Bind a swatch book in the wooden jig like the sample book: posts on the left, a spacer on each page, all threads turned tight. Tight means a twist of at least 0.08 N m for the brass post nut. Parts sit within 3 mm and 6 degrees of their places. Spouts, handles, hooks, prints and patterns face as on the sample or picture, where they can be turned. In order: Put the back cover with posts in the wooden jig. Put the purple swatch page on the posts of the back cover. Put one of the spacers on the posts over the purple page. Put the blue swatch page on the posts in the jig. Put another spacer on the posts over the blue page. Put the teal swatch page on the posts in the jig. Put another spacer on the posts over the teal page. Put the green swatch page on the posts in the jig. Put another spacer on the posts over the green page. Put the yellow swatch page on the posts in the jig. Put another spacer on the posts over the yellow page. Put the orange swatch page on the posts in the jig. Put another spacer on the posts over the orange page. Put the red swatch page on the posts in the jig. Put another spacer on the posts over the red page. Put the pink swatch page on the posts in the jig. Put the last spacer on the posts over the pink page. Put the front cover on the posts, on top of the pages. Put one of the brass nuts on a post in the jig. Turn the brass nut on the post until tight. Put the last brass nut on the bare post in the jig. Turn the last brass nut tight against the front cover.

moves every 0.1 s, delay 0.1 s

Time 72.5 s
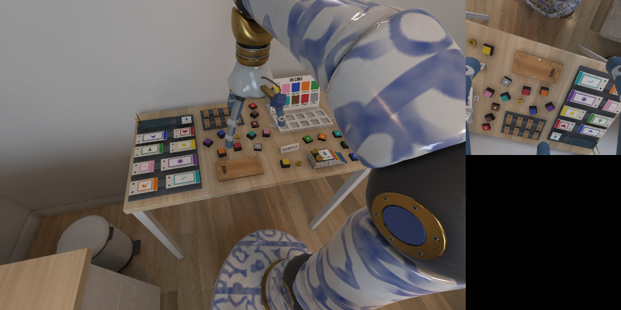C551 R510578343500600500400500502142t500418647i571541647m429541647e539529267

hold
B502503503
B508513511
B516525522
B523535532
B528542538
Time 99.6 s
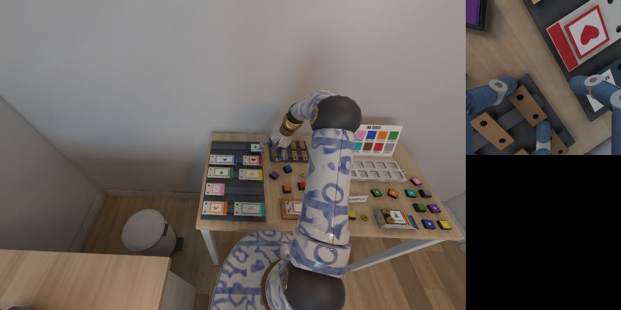C551 R546678399474597502455486588068t500457646i537521646m464521646e556568333

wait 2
R500501500t500505500i496498500m504498500
hold
R500501500t500505500i496497500m504498500
Rt500501500i496497500m500499500
Rt500499500i496497500m499500500
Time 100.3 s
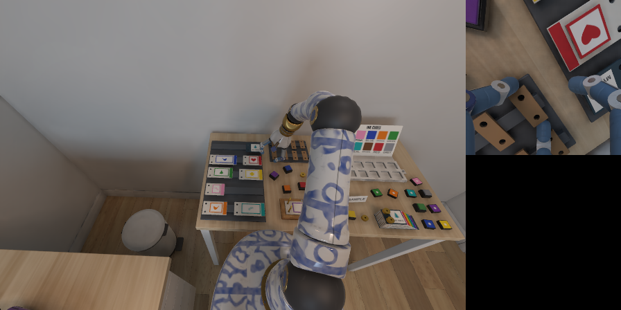C551 R546678399474597502455486588061t500461647i533519647m466520646e557568333

Rt500503499i497498499m504497499
Rt500505499i496498499m506496499
hold
Rt500505499i497499499m505495499
hold
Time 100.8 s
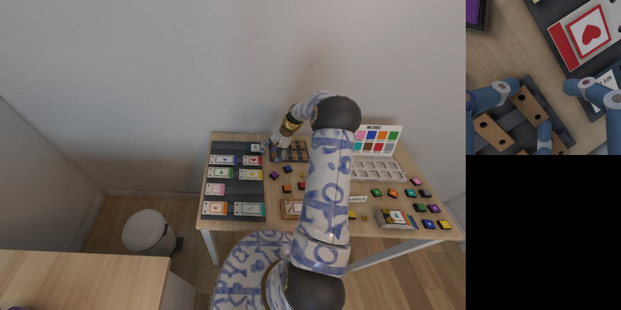C551 R546678399474597502455486588056t500462646i528516646m469520646e557568333

hold
hold
R500493500
R500485499
R500478495
R501474489
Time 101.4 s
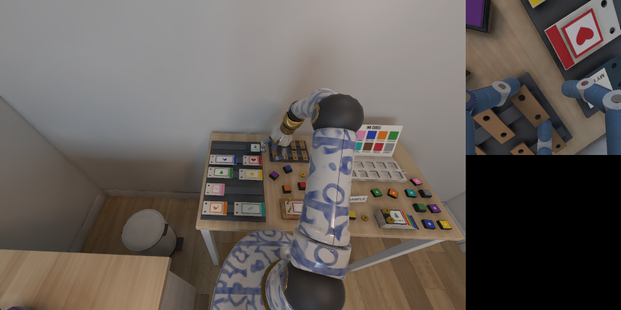C551 R546672398474597502455486588055t500462646i527516645m469520646e556565330

R502476476m503494499
R503481462499501500500
R503486452
R504489447499501500500
R505491445
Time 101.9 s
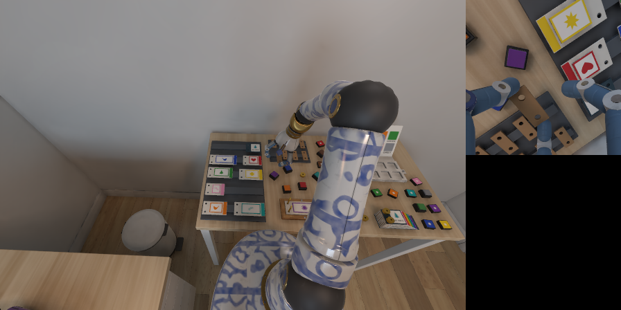C551 R548663377475597502457486589055t500462646i527516645m468520646e556548315

R504492444499501501500
R504493444
R504494444499501500500
R504497446
R504500450
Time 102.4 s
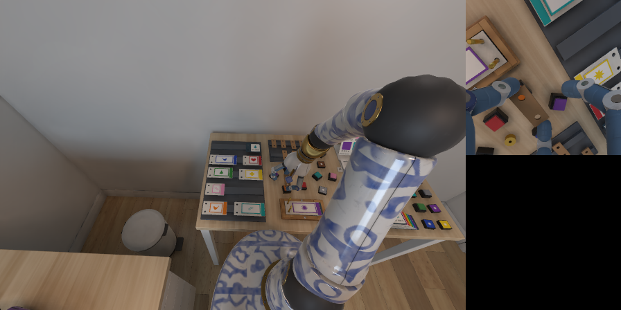C551 R550659347475597503459486590055t500462646i527516645m468520646e555536294

R503503460
R502506471499501500500
R501509484
R501511494
R501507499
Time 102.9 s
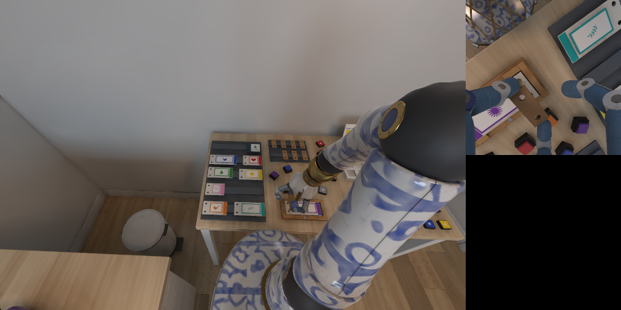C551 R551663333475597503460487590055t500462646i527516645m468520646e555534289

R500502500
Rm503493499
hold
R500500501499499500500
R499501501498499498500
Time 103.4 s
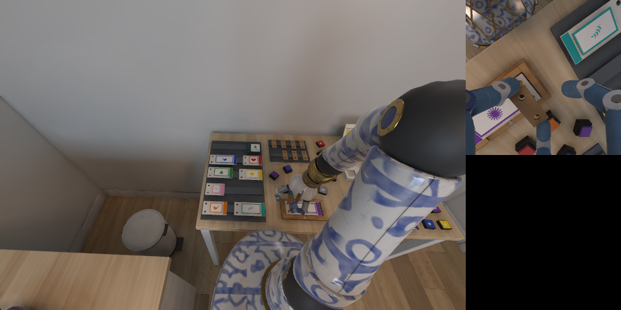C551 R551664333475597502459487590055t500462646i527516645m467519646e555534290

R499503501498499496500
R500504501
R500506501499500499500
R500508500
R500511500
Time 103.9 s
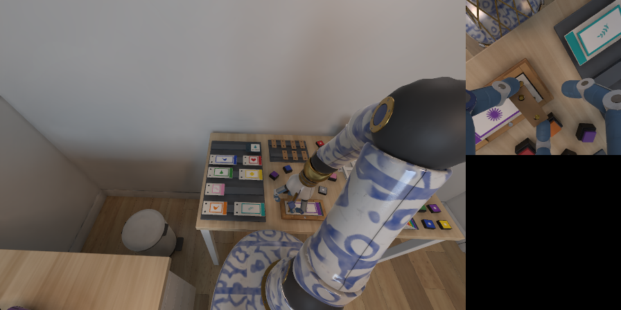C551 R551667334478598499458491590055t500462646i527516645m467519646e555536293

R500516499
R500518500
R500516500
R500512500
R500506500
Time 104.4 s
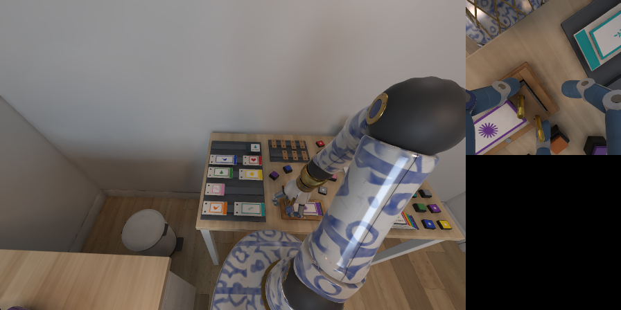C551 R551676333478598499458491590055t500462646i527516645m467519646e559540301

hold
hold
R500500500
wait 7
Rt500504499m503496499
Rt500501500m501499500
Rt500499500i501500500m499500500
